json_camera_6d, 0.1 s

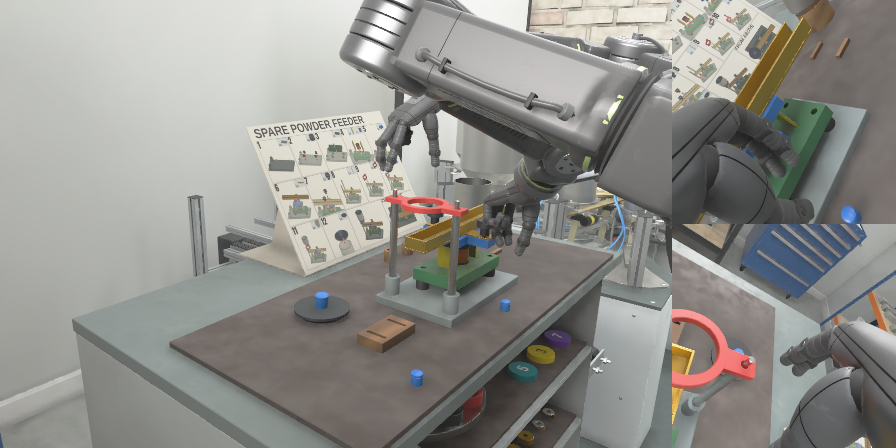R 121 -98 903, -2 96 29, -90 11 -42, 80, tips 12 -7 104, 20 86 105, 5 86 105, -9 34 55, -18 33 50. L 268 30 861, -2 94 34, 32 32 -89, 25, tips 12 -21 105, 20 -58 105, 5 -58 105, -8 -34 55, -18 -33 50. Base. Camera 397, 0 -96 -29
{"right": {"position": [0.121, -0.098, 0.903], "rotation": [0.429, 0.272, -0.861, -0.903, 0.109, -0.416], "gripper": 0.080, "thumb": [0.012, -0.007, 0.104], "index": [0.020, 0.086, 0.105], "middle": [0.005, 0.086, 0.105], "ring": [-0.009, 0.034, 0.055], "little": [-0.018, 0.033, 0.050]}, "left": {"position": [0.268, 0.030, 0.861], "rotation": [0.947, -0.093, 0.306, 0.320, 0.325, -0.890], "gripper": 0.025, "thumb": [0.012, -0.021, 0.105], "index": [0.020, -0.058, 0.105], "middle": [0.005, -0.058, 0.105], "ring": [-0.008, -0.034, 0.055], "little": [-0.018, -0.033, 0.050]}, "base": [0.000, 0.000, 0.000]}

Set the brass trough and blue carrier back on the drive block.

{"right": {"position": [0.122, -0.099, 0.902], "rotation": [0.429, 0.272, -0.861, -0.903, 0.109, -0.415], "gripper": 0.080, "thumb": [0.012, -0.007, 0.105], "index": [0.020, 0.085, 0.106], "middle": [0.005, 0.086, 0.105], "ring": [-0.009, 0.034, 0.055], "little": [-0.018, 0.033, 0.049]}, "left": {"position": [0.269, 0.072, 0.872], "rotation": [0.947, -0.094, 0.306, 0.320, 0.327, -0.889], "gripper": 0.025, "thumb": [0.013, -0.021, 0.105], "index": [0.020, -0.057, 0.105], "middle": [0.005, -0.058, 0.105], "ring": [-0.008, -0.034, 0.055], "little": [-0.018, -0.033, 0.050]}, "base": [0.000, 0.000, 0.000]}
